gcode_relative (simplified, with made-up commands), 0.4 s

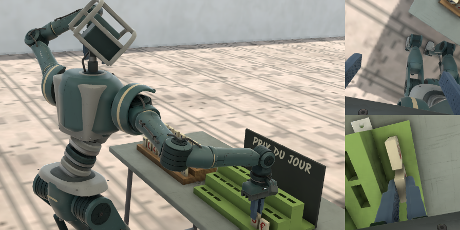R 184 -649 70, 0 1 -100, -95 30 0, 11. L 268 277 434, 1 0 -100, 0 -100 0, 110. Base. Camera -1053 -1325 846, 72 62 -31, 66 -75 4

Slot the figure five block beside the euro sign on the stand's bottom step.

T1 G91 G1 X0.0 Y0.0 Z-7.5 A0.0 B0.0 C0.0 S0.0
